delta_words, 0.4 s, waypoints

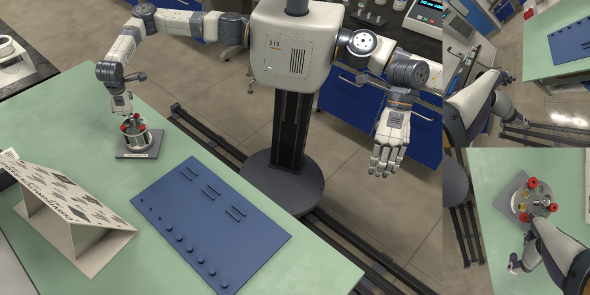R -393 901 1053, -1 70 72, 1 72 -69, 61, tips 15 17 107, 27 145 96, 5 41 64, -10 38 59, -21 38 54. L 374 750 635, 0 100 0, 37 0 93, 96, tips 15 12 123, 21 -105 124, 4 -107 125, -13 -106 122, -28 -105 102. Base. Camera 1008, -4 74 67, 100 6 0

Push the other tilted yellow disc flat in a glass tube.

R right 0 tipaway 0 close 2t500500500i498497505m500500500r500500500l501500500 L right 0t500500500m500499500r500501500l500500500 B500500500
